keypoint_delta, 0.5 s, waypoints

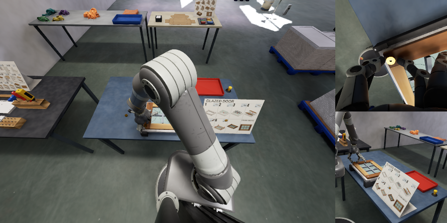R -167 760 373, 0 100 0, 44 0 90, 31, tips 0 -28 175, 30 122 159, 0 26 178, -30 125 157. Base. Head 11 57. Camera 1681, 0 84 54, 100 0 0

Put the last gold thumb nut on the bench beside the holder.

R500499500499500532502501469t500507500i500502498m500492500r500500500 B500500500 E500500
